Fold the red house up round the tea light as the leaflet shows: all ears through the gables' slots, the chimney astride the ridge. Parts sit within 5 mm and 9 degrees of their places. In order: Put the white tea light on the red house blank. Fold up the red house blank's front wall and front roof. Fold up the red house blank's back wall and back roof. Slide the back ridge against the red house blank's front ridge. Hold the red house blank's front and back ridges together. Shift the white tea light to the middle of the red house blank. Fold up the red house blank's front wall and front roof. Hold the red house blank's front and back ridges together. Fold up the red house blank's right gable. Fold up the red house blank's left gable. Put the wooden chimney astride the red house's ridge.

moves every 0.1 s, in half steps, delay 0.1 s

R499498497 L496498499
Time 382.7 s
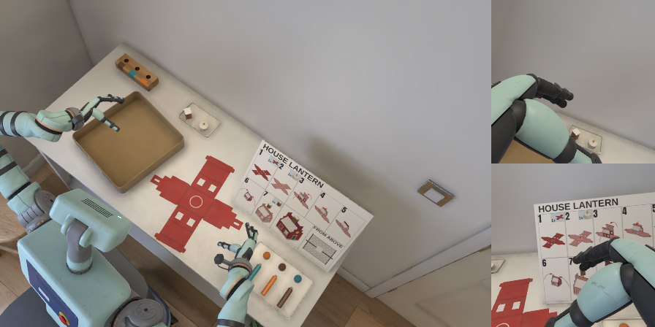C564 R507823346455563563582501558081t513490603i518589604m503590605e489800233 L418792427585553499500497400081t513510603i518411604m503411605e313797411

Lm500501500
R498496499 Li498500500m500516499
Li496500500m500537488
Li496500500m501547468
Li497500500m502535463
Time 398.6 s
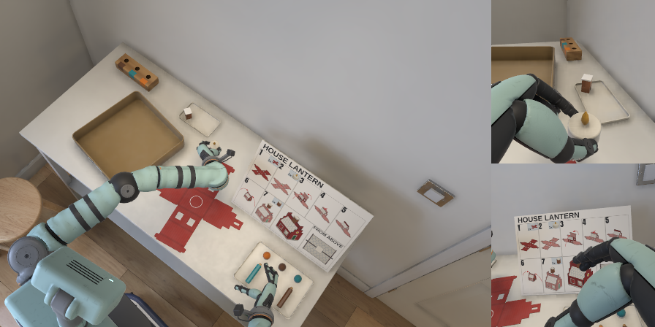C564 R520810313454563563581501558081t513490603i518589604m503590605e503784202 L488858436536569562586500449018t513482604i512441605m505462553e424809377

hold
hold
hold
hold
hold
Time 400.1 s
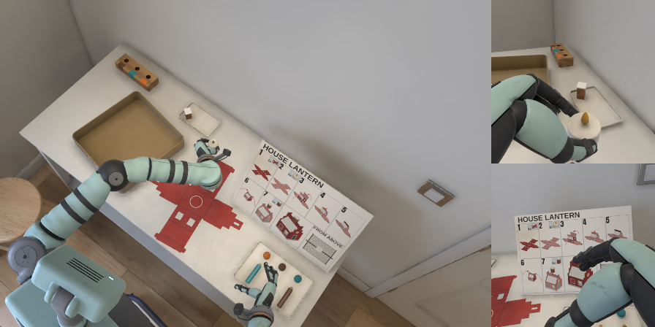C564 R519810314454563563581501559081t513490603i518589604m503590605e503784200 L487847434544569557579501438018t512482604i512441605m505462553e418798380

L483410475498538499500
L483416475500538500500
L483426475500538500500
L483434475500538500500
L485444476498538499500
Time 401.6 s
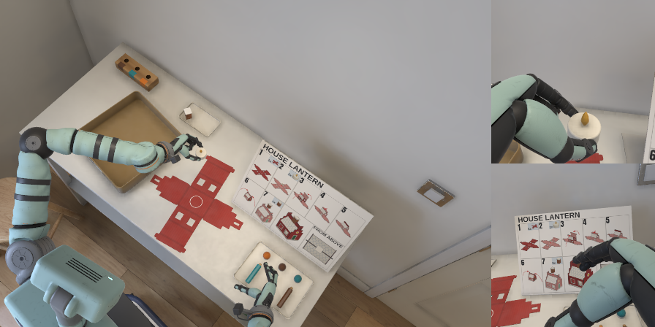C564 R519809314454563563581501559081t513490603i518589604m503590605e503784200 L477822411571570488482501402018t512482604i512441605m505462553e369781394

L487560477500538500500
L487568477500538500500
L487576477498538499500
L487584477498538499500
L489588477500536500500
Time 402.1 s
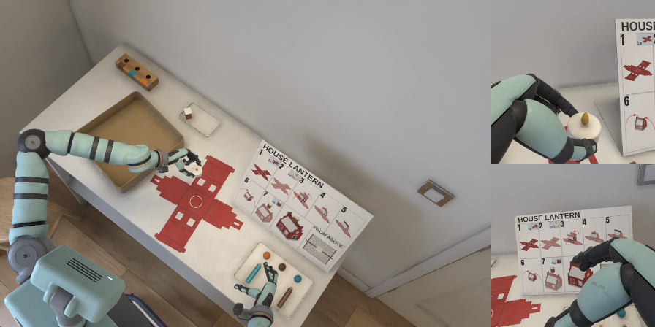C564 R519809314454563563581501559081t513490603i518589604m503590605e503784200 L474840404562570463449500414018t512482604i512441605m505462553e363791398

L490588480500532500500e525528508
L490588480500528500500e532516505
L491580482500526500500
L493568483500522500500
L494552485500516500500
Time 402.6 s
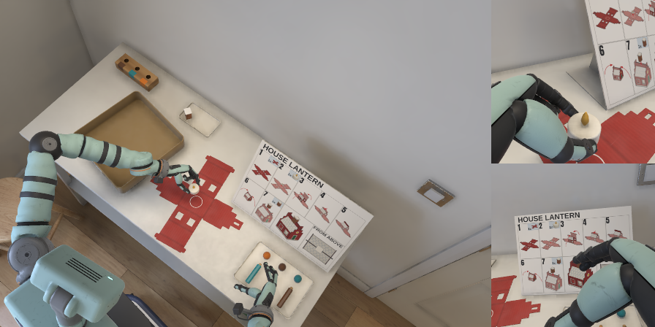C564 R519809314455563563581501558081t513490603i518589604m503590605e503784200 L472864398549570447427500432018t512482604i512441605m505462553e369797400

L495534490500510500500
L496516494500506500500
L497504497
hold
hold
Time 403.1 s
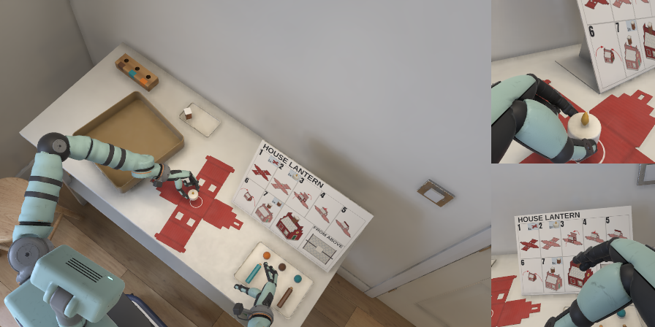C564 R519809314454563563581501558081t513490603i518589604m503590605e503784200 L471871397545570444422500438018t512482604i512441605m505462553e374799400

hold
hold
L501498498
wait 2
L499500497
L502514494
L507528492
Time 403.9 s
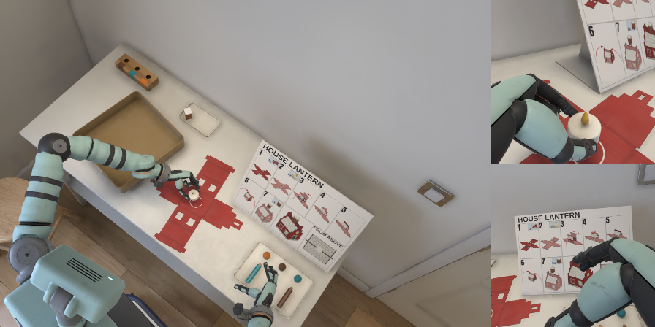C564 R519809314454563563581501558081t513490603i518589604m503590605e503784200 L472871397545570444422500438018t512482604i512441605m505462553e374799400

L509538492497500501500
L506540494
L502530494
L499516497t502486497i502514496
L499506497
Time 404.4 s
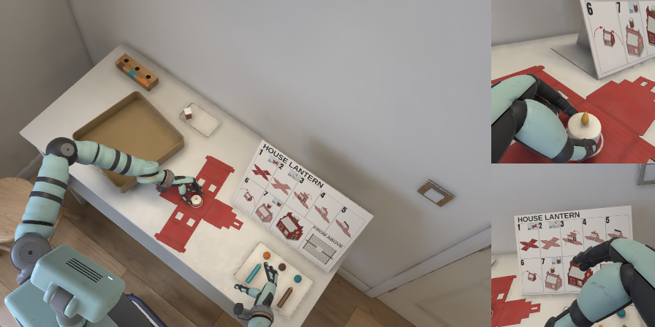C564 R519810314454563563581501558081t513490603i518589604m503590605e503784200 L474881395544569443422499438018t512482604i512441605m505462553e376809401

hold
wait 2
Lt500493499i501507499
Lt499500500i500499500
Lt500501500
Lt500501500i500498500
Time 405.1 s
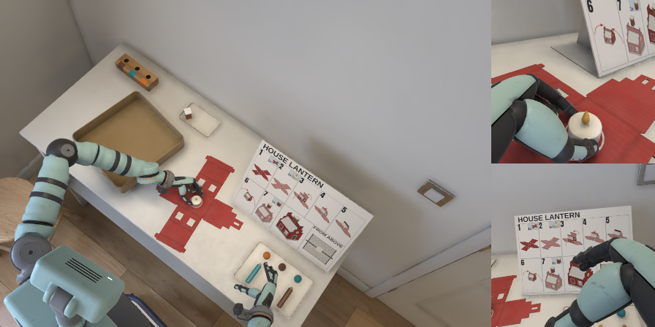C564 R519810314454563563581501559081t513490603i518589604m503590605e503784200 L474882395545569443422499438019t513484605i513441605m505462553e376810401

Lt500502500i500498500
Lt500503500i500497500
Lt500508500i500492500m500501504
Lt500506500i500492500m500500505
Lm500500506
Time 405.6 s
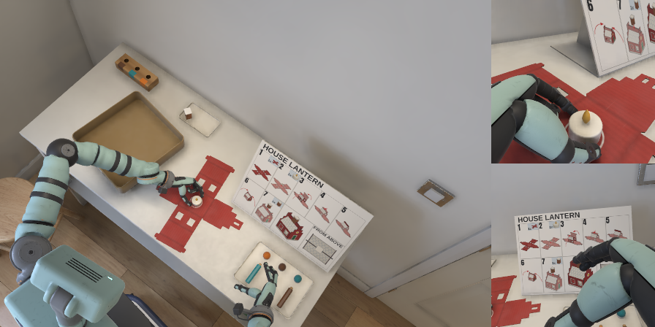C564 R519809314454563563581501558081t513490603i518589604m503590605e503784200 L474882395544569443422499438028t513489605i512434605m505463555e376810401

Lm500500505
Lm500501504
Lm500500503
L496494501m500500502
L493488502
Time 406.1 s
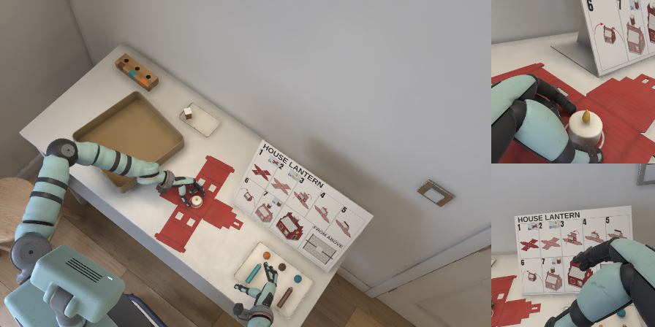C564 R519810314454563563581501558081t513490603i518589604m503590605e503784200 L474882395544569443422499438032t513492605i512430605m505463562e376810401

L489478507
L484462516
L479450525
L476440528
L477444524
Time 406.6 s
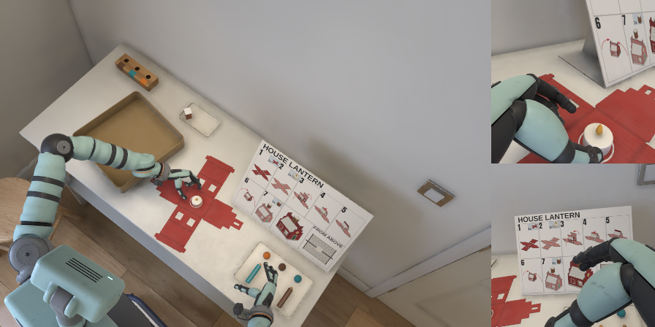C564 R519809314454563563581501559081t513490603i518589604m503590605e503784200 L470873400545569443422499437033t513492605i512430605m505463562e376800400

L483458518
L490474509e506472489
L495488503e508486494
Le505496497
hold
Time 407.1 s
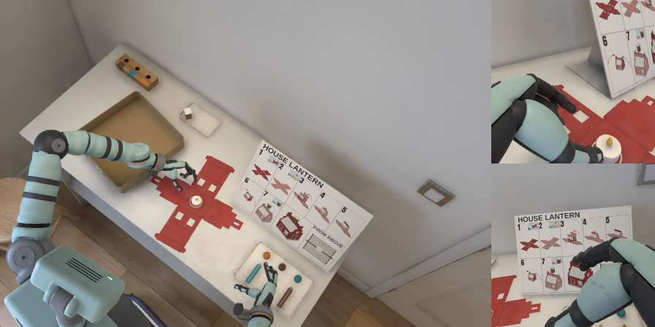C564 R519809314454563563581501559081t513490603i518589604m503590605e503784200 L467866404545569443422499437033t513492605i512430605m505463562e375790397

hold
Rt504502501i500502499
Rt528520501i501511495m500507499
Rt548546491i502519490m500518495
Rt545568474i504528480m500527490
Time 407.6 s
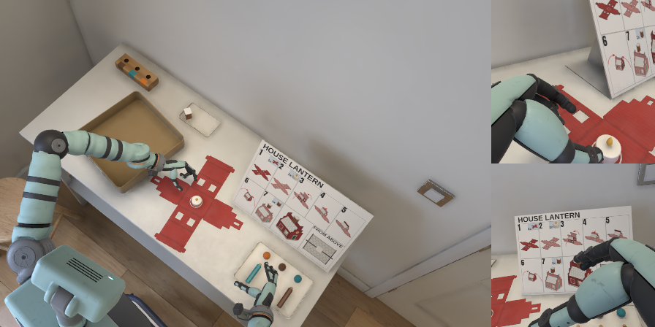C564 R519809314454563563581501558081t529499605i518594602m503594605e503784200 L467866404544569443422499438033t513492605i512430605m505463562e375789397

Rt514575461m500526487
Rt488557467m500520486 L498496499
hold
Rt491510494i500499500m500504496
Rt495497503i495482514m500486510
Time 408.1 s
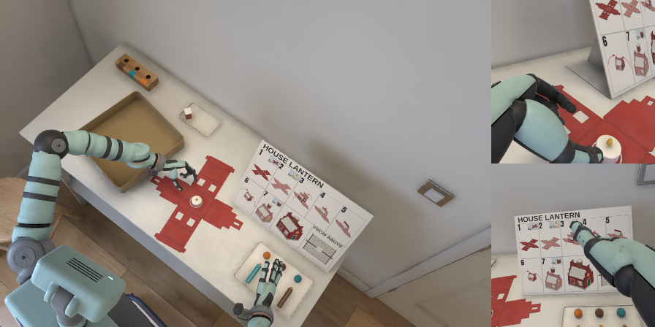C564 R519809314454563563581501558025t552584564i522617586m503626588e503784200 L467866404544569443422499438033t513492605i512430605m505463562e375789397

Rt494484510i492455522m500441515
Rt485472510i494436516m501416489
Rt476464502i498444505m502431464
Rt475467494m502468464
Rm501493483
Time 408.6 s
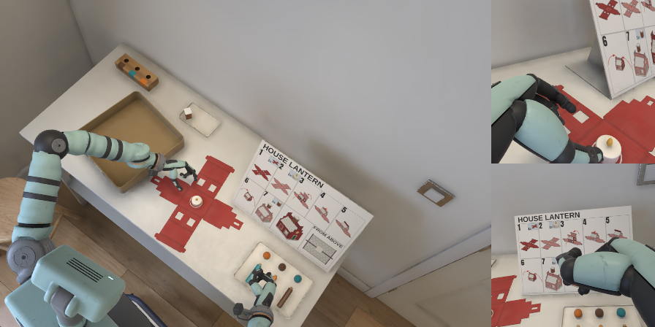C564 R519809314454563563581501558000t532554573i514550607m504539576e503784200 L467866404544569443422499438033t513492605i512430605m505463562e375789397

Rt492490497i500494498m500498494
Ri500497499m500499495
Rt498498499m500500496 Li500499500
Ri500499500 Lt499504501i500494501
Lt499511500i500488500
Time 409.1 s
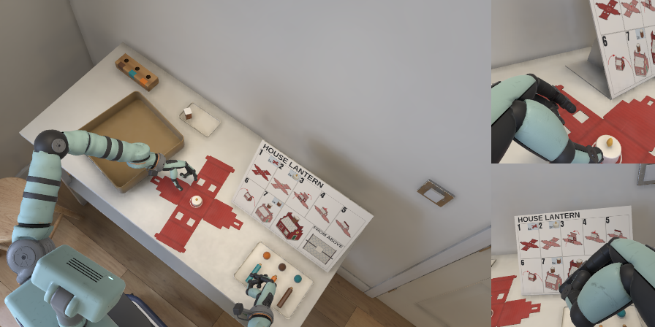C564 R519809314454563563581501558000t519538568i514541605m505536563e503784200 L467866404544569443422499438033t513492605i512429605m505463562e375789397

Lt500516499i501485499
Lt500514498i500488498
Li500493498
Lt500504499
hold
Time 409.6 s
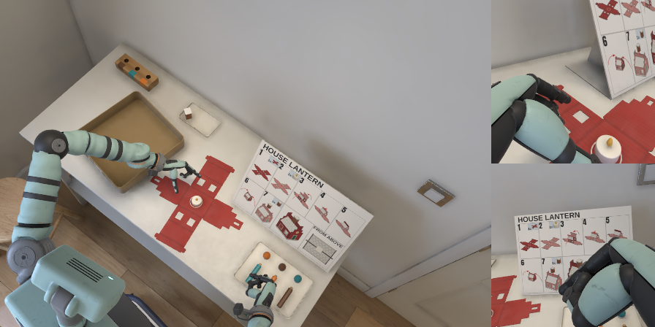C564 R519809314454563563581501558000t518537568i514540605m505537563e503784200 L467866404544569443422499438059t512509604i512413604m505463562e375789397

hold
hold
L499498496498498499500
L504496489491498497500
L512490472476494496500
L520486454458490494500
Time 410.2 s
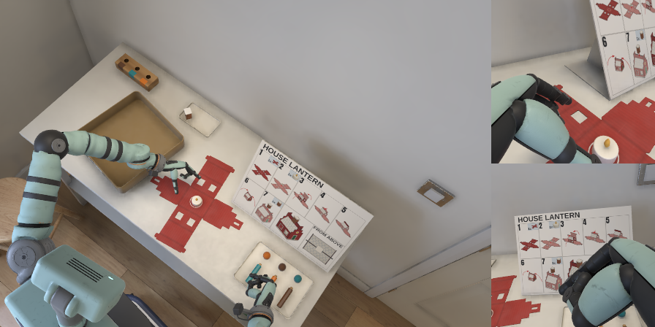C564 R519809314454563563581501558000t518537568i514540605m505537563e503784200 L468865403546567441422498437059t512511603i513414605m505463562e375790397

L527480439440486490500e518520504
L533470429421482490500e518522504
L537460422404480491500e521530505
L536454424389478492500e523538506
L536446430372478492500e523544506
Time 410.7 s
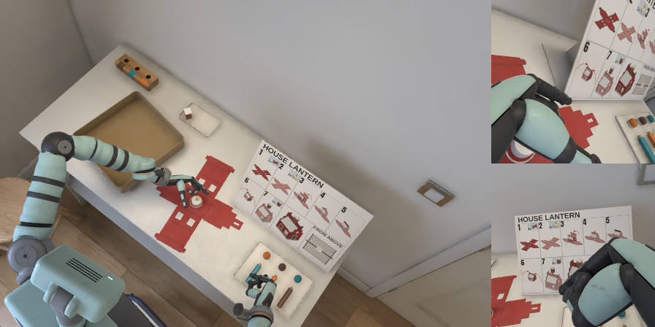C564 R519810314454563563581501559000t518537568i514540605m505537563e503784200 L477857385560517421431462439059t513511603i512414605m505463562e379795398

L534442442358478494500e519552506
L529446459347480497500e520556505
L521454475336482497500e520560503
L514470490330484497500e518564502
L506490502324484495500e515568499
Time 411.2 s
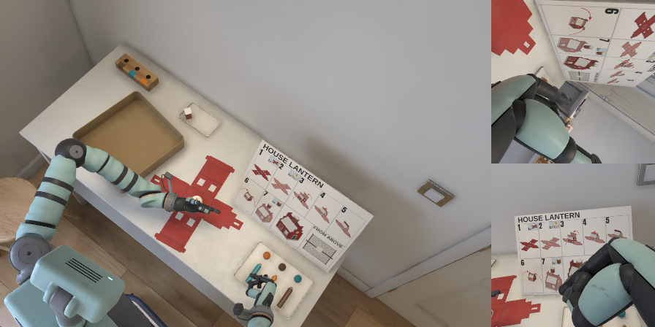C564 R519809314454563563581501559000t518537568i514540605m505537563e503784200 L487841373571433480434426515059t513511603i512414605m505463562e384808400

L497510508323484493500e512570496
L488530504324484489500e511572493
L478548497329480487500e507574492
L472558488336476485500e504572489
L465562478345472483500e501570485
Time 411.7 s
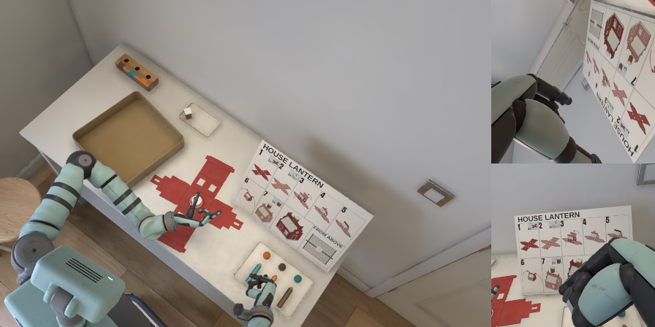C564 R519810314454563563581501559000t518537568i514540605m505537563e503784200 L486848377561490579424519561059t513511603i512414605m505463562e387827399

L459560465358468484500e498566482
L457554460370464485500e496562482
L453546457382462487500e494558481
L454540455396460490500e494554481
L456530456411462495500e494548481
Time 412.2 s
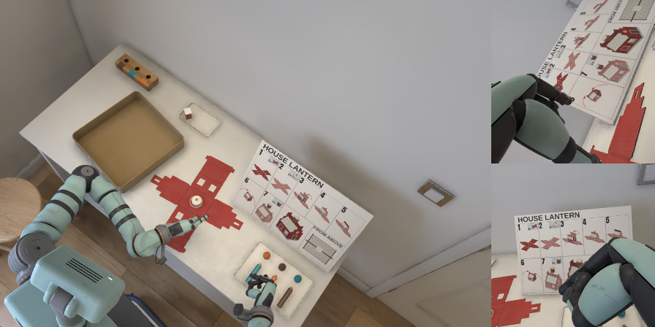C564 R519810314454563563581501559000t518537568i514540605m505537563e503784200 L475867367545577545426561470059t513510603i512414605m505463562e386844394

L459522459425466498500e492542480
L462516464437468498500e491536482
L466510469449472500500e492528485
L472506476460478499500e495524490
L480502483472484501500e496516492
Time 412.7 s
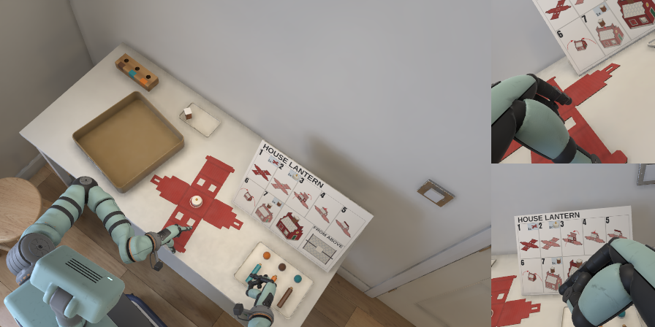C564 R519810314454563563581501559000t518537568i514540605m505537563e503784200 L464874355541591499446523419059t513510603i512414605m505463562e383855389

L489500490483490501500e497510495
L493498496
hold
L498498499500500500500
hold
hold
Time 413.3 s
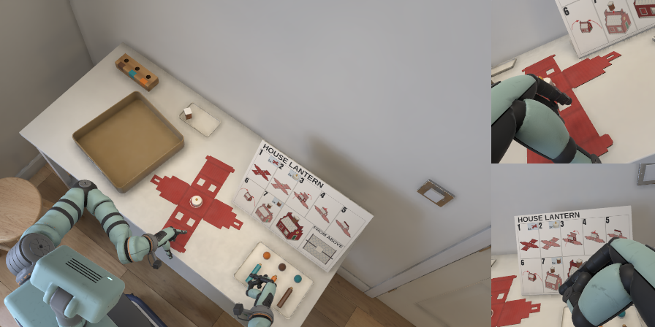C564 R519810314454563563581501558000t518537568i514540605m505537563e503784200 L462875352542590489454511412059t513510603i512414605m505463562e382858388

R496494501501500503500
R491480508509502511500 L496496499
R485454520520506528500
R478424533534508549500
R473392542546508570500
R469364540553506592500
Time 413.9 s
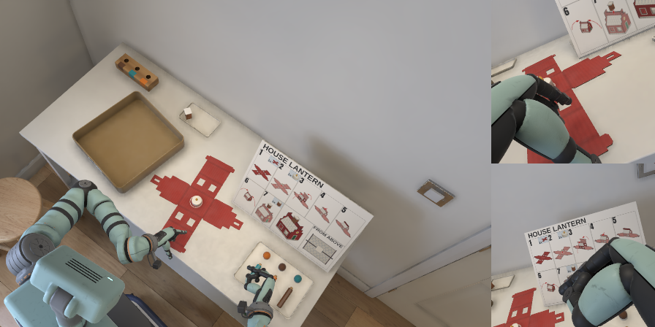C564 R516799318445542572582510556000t518537568i514540605m505537563e506786201 L462875352542590489454511412059t513510603i512414605m505463562e382858388

R468342531556498610500
R473328518557488625500
R482324504553476636500
R488332492547460643500
R492350487540448638500
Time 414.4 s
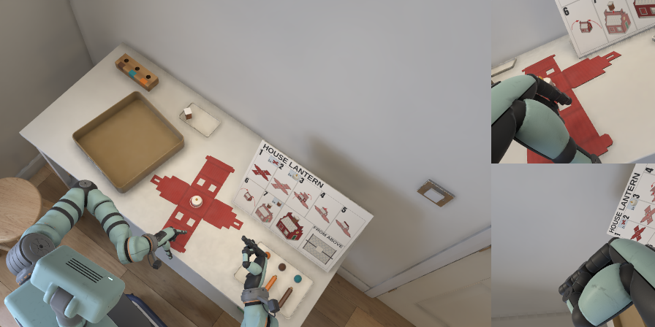C564 R510754325451443566540553575000t518537568i514540605m505537563e516794211 L462875352542590489454511412059t513510603i512414605m505463562e382858388

R497370484534440632500
R496392486525436620500
R495416490518438601500
R492436493514444583500e517506554
R493454496509454562500e511502542
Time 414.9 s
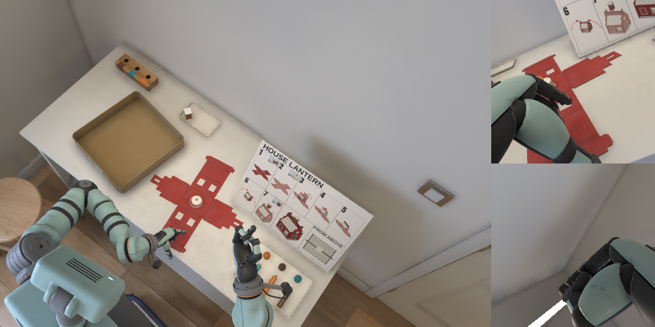C564 R512720321522410538441519579000t518537568i514540605m505537563e524797227 L462875352542590489454511412059t513510603i512414605m505463562e382858388

R492470497506468538500e507500530 L498496499
R494484498502486518500e506506519
R496494499501496504500e503504510
R496498499
hold
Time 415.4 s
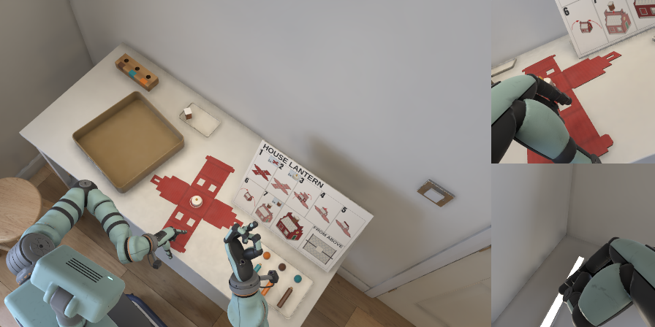C564 R512714320540419543421493561000t518537568i514540605m505537563e526797233 L462875352542590489454511412059t513510603i512414605m505463562e382858388

hold
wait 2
R494494498
hold
R494494498
hold
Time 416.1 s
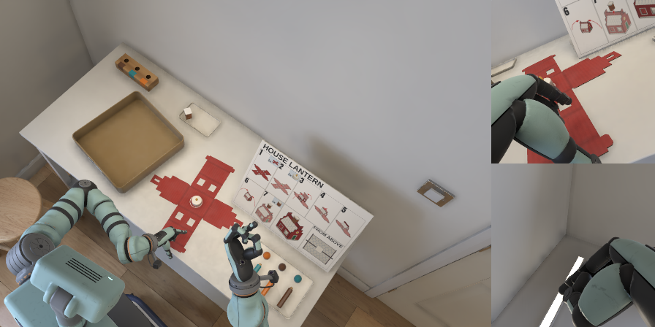C564 R512714320540419543421494562000t518537568i514540605m505537563e525797232 L462875352542590489454511412059t513510603i512414605m505463562e382858388

hold
R496498501
R503504510497496508500
R520526534490484528500
R544562570479468561500
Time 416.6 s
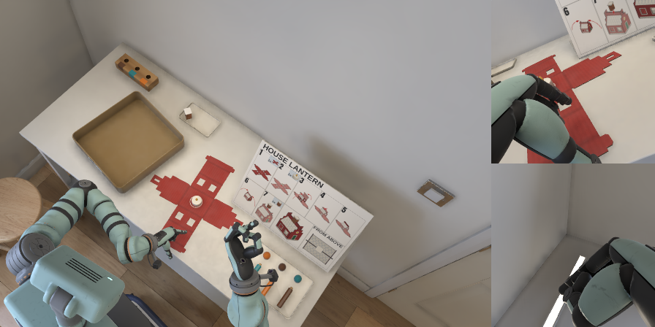C564 R513715322543422545420490559000t518537568i514540605m505537563e525797233 L462875352542590489454511412059t513510603i512414605m505463562e382858388

R561608607469454593500
R565656634461446622500e514538553
R553704649454444647500e511542554
R528746649447448668500e508550564
R491774632441460681500e503558571
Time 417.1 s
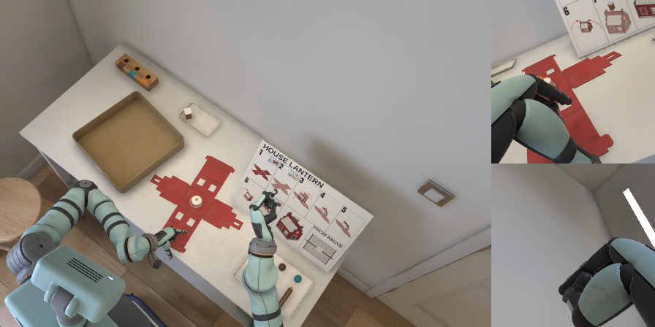C564 R529760358552508585447425540000t518537568i514540605m505537563e529806245 L462875352542590489454511412059t513510603i512414605m505463562e383858388

R458796610435476681500e497570571
R434806589431488660500e486590578
R416794569431492629500e473608580
R399754542439492600500e463608572
R396698520449492576500e461594554
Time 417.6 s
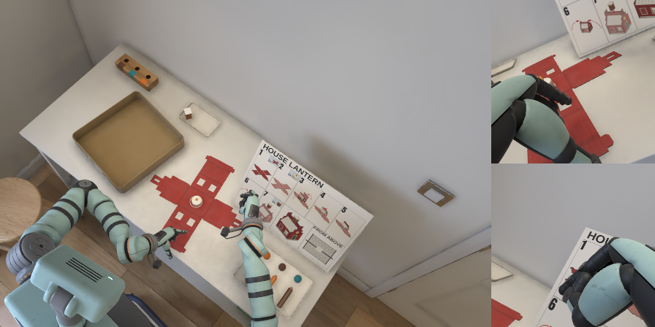C564 R511843382462575555543462582000t518537568i514540605m505537563e526829265 L462875352542590489454511412059t513510603i512414605m505463562e382858388

R412636504462494555500e466568539
R442578497476496532500e475542523
R473530497491498514500e487516513
Re496504507
hold
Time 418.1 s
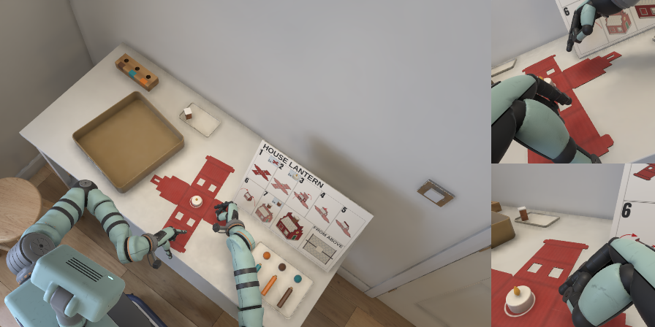C564 R493870383434566535547500588000t518537568i514540605m505537563e518845273 L462874352542590489454511412059t513510603i512414605m505463562e383858388

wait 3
R499496497
R501496496
hold
R499496497
hold
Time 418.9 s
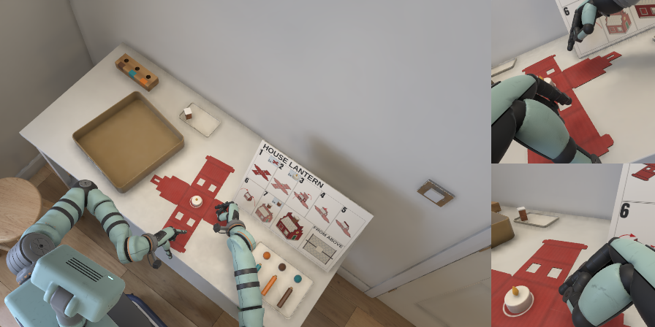C564 R494870383434567535547500588000t518537568i514540605m505537563e519845273 L462875352542590489454511412059t513510603i512414605m505463562e382858388

hold
R488510504 Lt500496501i500504500
R475528511498500499500 L498498499t500492500i500510493
R465544516 Lt500489496i500511490
R460554518 Lt500487490i500508488
R467546516 Lt500488487
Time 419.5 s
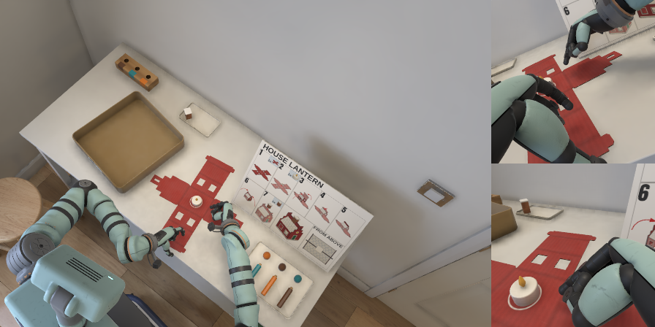C564 R488877386434567534547501588000t518537568i514540605m505537563e516848276 L462875352542590489454511412042t513500602i513427599m505463562e382858388

R476532509 Lt500494493i500503495
R486520504 Lt500496495
R494510500 Lt500497500i501505499m500500499
R494508498 L499498497t500500499i500501499m499500500
Ri500502501 Lt500498500i500502500m500500499
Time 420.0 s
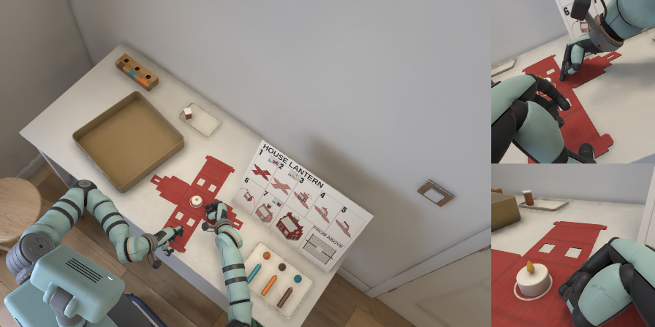C564 R485884388434567535547500588000t518537568i515539604m505537563e512853278 L462875352542590489454511412030t513490592i513432592m505463562e382858388

Lt500500498i500499499m500500501
Ri499502501 Lt500500499
R494508498 L498500499
Ri499503501 L497512501
Ri499503501 L499528502
L499540502500502500500
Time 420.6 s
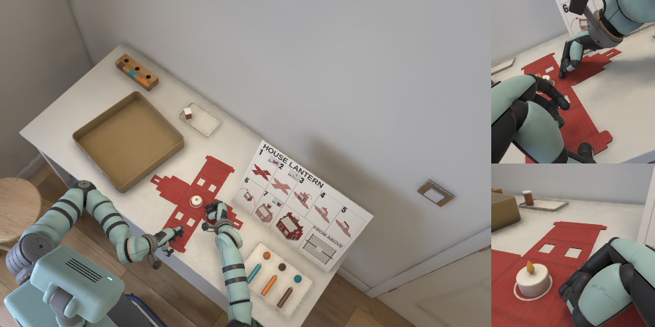C564 R485884388434567535547500588000t518537568i515539604m505537563e512853278 L462877352542590489454511412030t513490591i513432591m505463563e382859388

L499544504
Ri499504501 L500532506
L504514508
L505504510e499486508
L508502513t499500500
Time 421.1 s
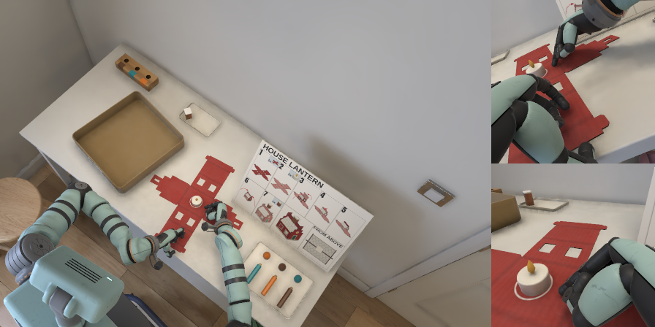C564 R484884388434567535547500588000t518537568i515539604m505537563e512853278 L462885354542590488453511413030t514490591i513432591m505463563e378860387

L508496513
L505490510t497500500
L503480510
L503470510t498497498
L506466513t498496498
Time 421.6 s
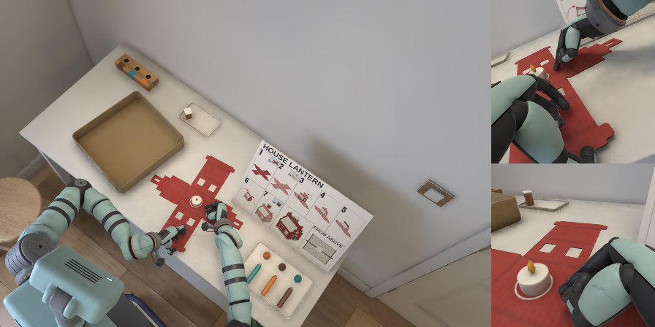C564 R484884388434567535547500588000t518537568i515539604m505537563e512853279 L463883356542590488452510413033t513493592i513432591m505463563e378858389

Ri499504501 L509464516t498495498
Ri499504501 L510464520t498495498
L511468523t498494497e508472515
L510476520
L508486515t498494497
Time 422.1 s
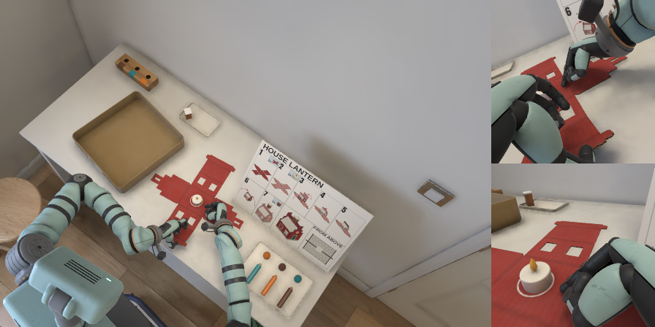C564 R484883388434567535547500588000t518537568i514543605m505537563e512853279 L465874359542590488452510413031t513491591i513432591m505463563e380853392

Ri499501500 L501494503t499497498
L492498491t499498499
R496510499i499501500 L482500479
L472502470503500497500t499501499
L465516478508500494500t500502500
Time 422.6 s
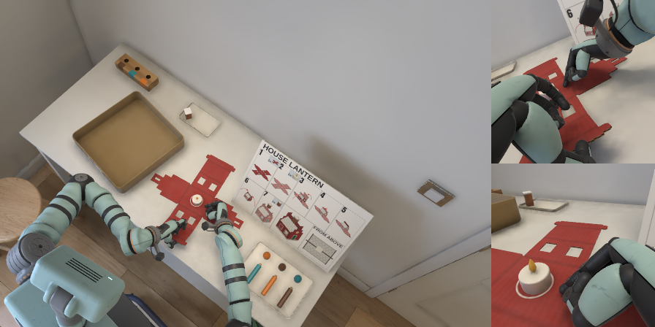C564 R484884388434567535547500588000t518537568i514540605m505537563e512853279 L463873357542590489453511412027t512487590i513432591m505463563e381853392

L461530491512500496500t501503501e460532488
L466530499510500495500e456532487
L476522502508500496500e465520492
L489510502505500497500
Ri499502500
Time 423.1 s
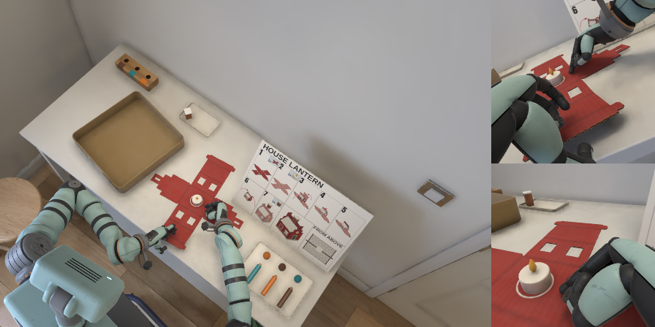C564 R484884388434567535547500588000t518537568i514541605m505537563e512853279 L455880355546589496453520414029t513489591i513432591m505463563e372860388

hold
Ri499502500
Ri499502500 L498500499
Ri499502500 L501506503
L504514506503500499500
Ri499503500 L506518513505500497500
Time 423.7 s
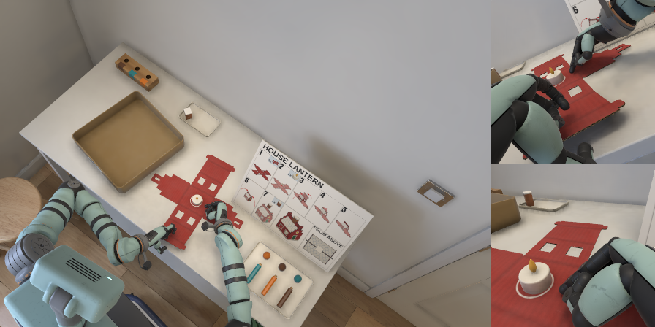C564 R484884388434567535547500588000t518537568i514541605m505537563e512853279 L455881356546588496454521414030t513490591i513432591m505463563e371860388

Ri499503500 L509516518
Ri499504500 L511506523502500501500
Ri499504500 L513492525
Ri499504500 L514468526502498501500e511472516
Ri499504500 L513444523503498503500e519466519
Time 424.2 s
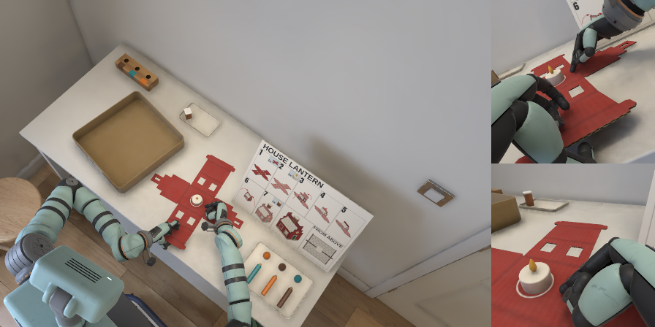C564 R484883388434567535547500588000t518537568i514541605m505537563e512853279 L458884361547588499454524415030t513490591i513432591m505463563e370858390

Ri499505500 L516426529503498503500e525458521
Ri499505500 L521414537505498504500e526450522
Ri499505500 L528416549509498505500e526444522
L534424560513498504500e523442520
Ri498506501 L540436570515496505500e520448515
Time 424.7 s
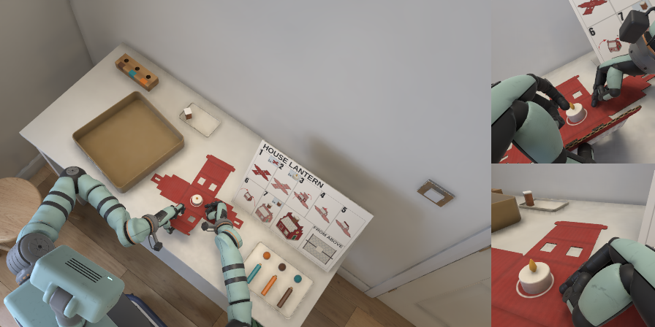C564 R484884388434567535547500588000t518537568i514541605m505537563e512853279 L463865371544590504454526415030t513490591i513432591m505463563e376845396

Ri498506501 L543450578516494508500e522456510
Ri498506501 L546468583515494511500e524464504
Ri498506501 L549488586513494513500e525474500
L546508587509496510500e524486498
Ri498506501 L543522580506498506500
